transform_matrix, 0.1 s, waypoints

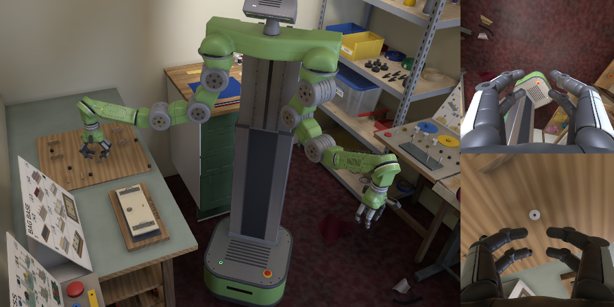R 209 -712 878, 5 3 -100, -31 95 1, 26, tips 18 -21 131, 18 21 130, -18 21 131, -18 -21 131. L 325 470 945, 0 0 -100, 85 -52 0, 40, tips 18 28 147, 18 -28 146, -18 -28 146, -18 28 146. Base. Camera 1499 196 2031, -78 -17 -60, -25 97 4
right matrix: -0.949 -0.310 0.051 0.209 -0.309 0.951 0.031 -0.712 -0.058 0.014 -0.998 0.878; gripper: 0.026; thumb: 0.018 -0.021 0.131; index: 0.018 0.021 0.130; middle: -0.018 0.021 0.131; ring: -0.018 -0.021 0.131
left matrix: 0.524 0.852 0.004 0.325 0.852 -0.524 0.000 0.470 0.002 0.003 -1.000 0.945; gripper: 0.040; thumb: 0.018 0.028 0.147; index: 0.018 -0.028 0.146; middle: -0.018 -0.028 0.146; ring: -0.018 0.028 0.146
base: 0.000 0.000 0.000

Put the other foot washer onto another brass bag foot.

right matrix: -0.950 -0.309 0.049 0.202 -0.308 0.951 0.020 -0.719 -0.052 0.004 -0.999 0.866; thumb: 0.018 -0.021 0.130; middle: -0.018 0.021 0.130
left matrix: 0.527 0.850 -0.006 0.325 0.850 -0.527 -0.002 0.471 -0.005 -0.004 -1.000 0.945
